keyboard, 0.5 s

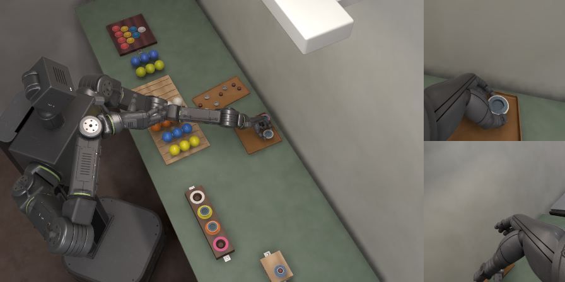R -221 1144 845, 35 28 89, 93 4 -37, 81, tips 13 -10 103, 18 89 104, 3 90 105, -11 90 102, -24 88 86. L 176 1703 1082, 57 71 -41, -58 -1 -82, 23, tips 13 -14 104, 12 -63 105, 5 -37 59, -8 -34 52, -18 -33 47. Base. Camera 1729, -3 85 52, 100 3 0

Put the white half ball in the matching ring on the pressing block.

L> a18 r51 s17 e4 x15
